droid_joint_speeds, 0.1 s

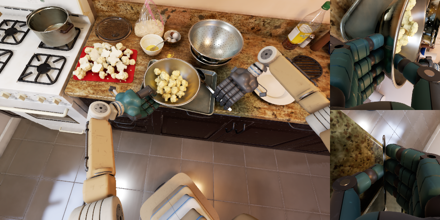R joints 11 55 58 90 -95 -109, 408 -524 39, 4 60 -80, 8 79 60, 0, tips 0 -14 179, 43 12 183, 14 12 183, -14 12 183, -43 12 183. L joints 57 -10 24 62 -62 91, 623 -220 84, 4 -85 -53, 2 -53 85, 11, tips 0 24 180, 43 -13 184, 14 -13 184, -14 -13 184, -43 -13 184. Torso joints 684. Camera 320 -35 731, 30 -28 -91, -62 -78 4

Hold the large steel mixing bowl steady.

[-0.25, 0.17, 0.06, 0.52, -0.02, -0.14, 1.00, 0.000, 0.069, -0.050, 0.000, -0.031, -0.020, 0.000, -0.041, -0.020, 0.000, -0.031, -0.020, 0.000, -0.031, -0.020, 0.01, 0.00, -0.01, 0.01, 0.01, -0.01, 1.00, 0.000, 0.000, 0.000, 0.000, 0.000, 0.000, 0.000, 0.000, 0.000, 0.000, 0.000, 0.000, 0.000, 0.000, 0.000, 0.000]
